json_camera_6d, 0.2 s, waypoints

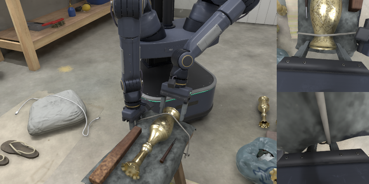R -11 170 1010, 8 91 41, -54 38 -75, 30. L 132 89 916, -14 95 29, -85 -26 46, 76. Camera 934, -4 -83 -56
{"right": {"position": [-0.011, 0.170, 1.010], "rotation": [0.841, 0.157, -0.518, -0.535, 0.385, -0.752], "gripper": 0.030}, "left": {"position": [0.132, 0.089, 0.916], "rotation": [-0.508, 0.181, -0.842, -0.850, -0.265, 0.456], "gripper": 0.076}}

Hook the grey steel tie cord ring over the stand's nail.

{"right": {"position": [-0.008, 0.175, 1.010], "rotation": [0.836, 0.129, -0.534, -0.538, 0.385, -0.750], "gripper": 0.025}, "left": {"position": [0.132, 0.089, 0.916], "rotation": [-0.508, 0.178, -0.843, -0.850, -0.266, 0.456], "gripper": 0.066}}
